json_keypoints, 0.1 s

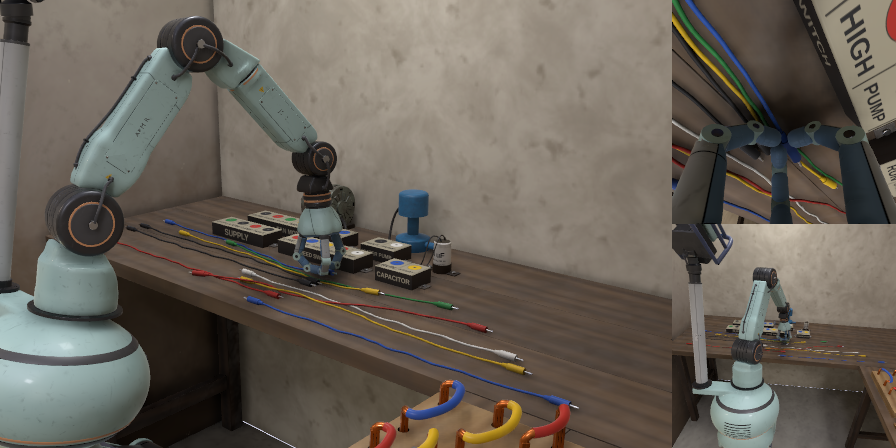R 418 -167 13, -2 -11 -99, 43 -90 9, 8, tips 0 -12 130, 10 8 131, -11 0 130. Base. Camera -747 -1244 560, 72 64 -26, 66 -75 -1
{"arm": {"points": [420.1, -154.7, 131.9, 412.3, -155.0, 11.3, 424.2, -180.0, 13.8], "thumb": [0.0, -12.3, 130.1], "index": [9.9, 7.7, 131.0], "middle": [-10.8, -0.1, 130.4]}, "base": [0.0, 0.0, 0.000]}

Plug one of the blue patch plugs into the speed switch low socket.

{"arm": {"points": [420.2, -154.7, 141.9, 414.0, -158.5, 21.7, 422.5, -176.5, 23.5], "thumb": [0.0, -6.8, 127.4], "index": [-2.1, -1.3, 123.8], "middle": [1.5, -0.6, 123.6]}, "base": [0.0, 0.1, 0.000]}
